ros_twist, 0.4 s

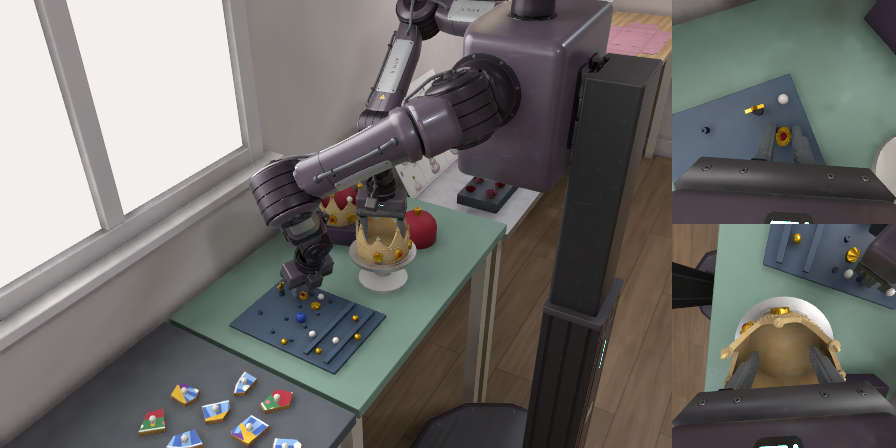R 351 8 119, 0 -1 -100, 93 38 -1, 70. L 477 169 24, 37 -17 -91, -43 -90 0, 22. Base. Camera -296 1084 966, 49 -68 -54, -83 -56 -5

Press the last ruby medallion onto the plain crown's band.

right_twist: {linear: {x: 0.000, y: 0.000, z: 0.000}, angular: {x: 0.00, y: 0.00, z: 0.00}}
right_gripper: {position: 0.070}
left_twist: {linear: {x: -0.003, y: -0.003, z: 0.020}, angular: {x: -0.06, y: 0.03, z: 0.04}}
left_gripper: {position: 0.019}
cmd_vel: {linear: {x: 0.000, y: 0.000}, angular: {z: 0.000}}
